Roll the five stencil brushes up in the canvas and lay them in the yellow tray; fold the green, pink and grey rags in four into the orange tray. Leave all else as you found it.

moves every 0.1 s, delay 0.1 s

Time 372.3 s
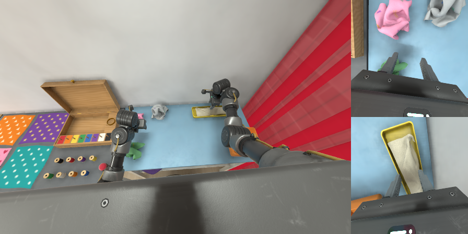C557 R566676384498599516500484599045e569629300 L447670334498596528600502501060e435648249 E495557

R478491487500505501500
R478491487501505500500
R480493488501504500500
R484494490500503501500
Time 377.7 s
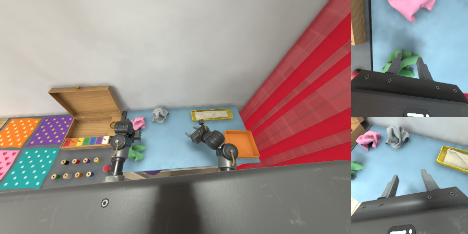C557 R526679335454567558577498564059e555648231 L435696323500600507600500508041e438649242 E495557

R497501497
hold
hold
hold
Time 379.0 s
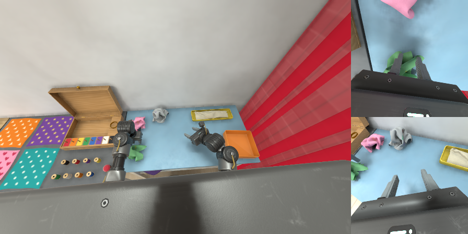C557 R525680333451565559577500564059e555648229 L435704323501600497600499497035e438648247 E495557

L500516496497504500500
L500512496499502500500
L500510495
L500508497
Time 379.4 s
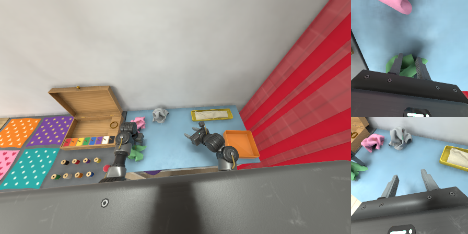C557 R525680333451565559577500564059e555648229 L435711322501600491600499491035e437647249 E495557

L500505498
hold
hold
L500500500
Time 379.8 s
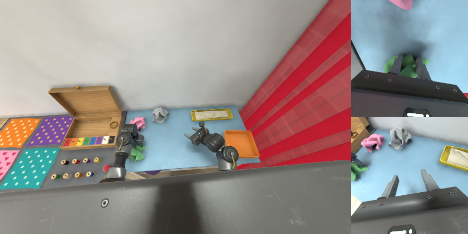C557 R525680333451565559577500564059e555648229 L435714321500600491600499491034e437648249 E495557

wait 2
L500501500
hold
L500502500
L500503500
L500503500500500500490
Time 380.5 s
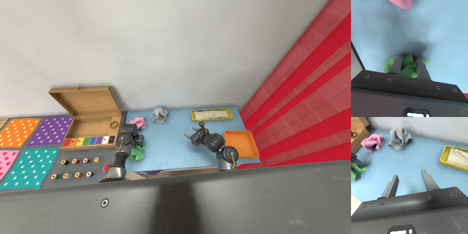C557 R525680333451565559577500564059e555648229 L435714321500600491600499491034e437648249 E495557

L500503500500501499490
L500503500500501499494
L501502499500500500503
L500502499500500500496
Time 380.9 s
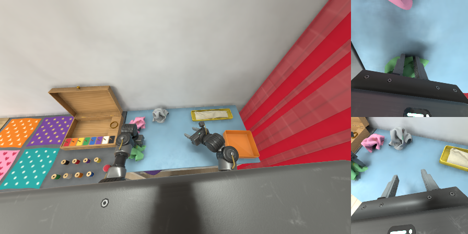C557 R525680333451564559577500564059e555648229 L435714321501600491600499490025e437648249 E495557

R500500500 L500502500
hold
hold
L500502499500500499493
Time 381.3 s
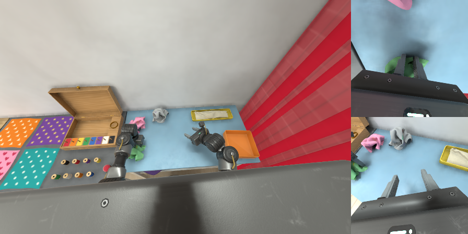C557 R525680333451565559577500564059e555648229 L435714321500600491600499490021e437648249 E495557

hold
hold
L501503500
L501503500500500500493
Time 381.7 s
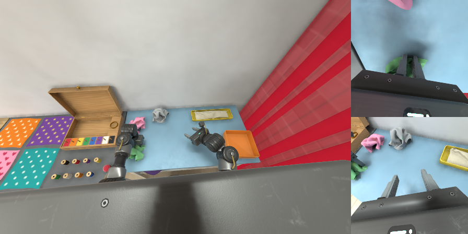C557 R525680333451565559577500564059e555648229 L435714321501600491600498490015e437648249 E495557

L501502499500500500493
L500502499500499500495
hold
hold
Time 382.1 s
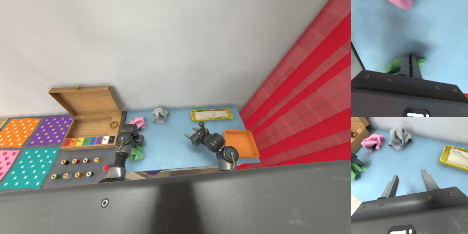C557 R525680333451565559577500564059e555648229 L435714321500600491600499491003e437648249 E495557

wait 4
L501503499
hold
hold
L501501500
L501498501501501499500
L502489503504501499500
L503480505507500500500
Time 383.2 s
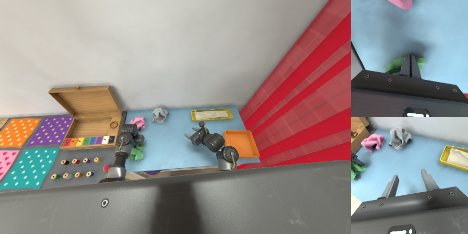C557 R525680333451565559577500564059e555648229 L435714321501600492600499490003e437648249 E495557

L505473507509500501500
L507469507511500501500
L509467507513500501500
L510467506515500501500
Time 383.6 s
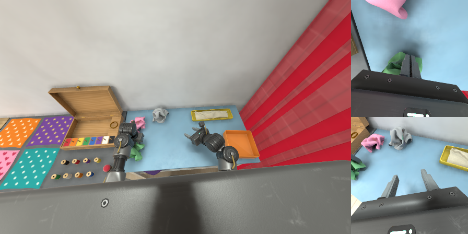C557 R525680333451565559577500564059e555648229 L437703324500600504600500490003e438649244 E495557

L510466507516500501500
L511465507516500501500
L511466506516500501500
L512466506516500501500
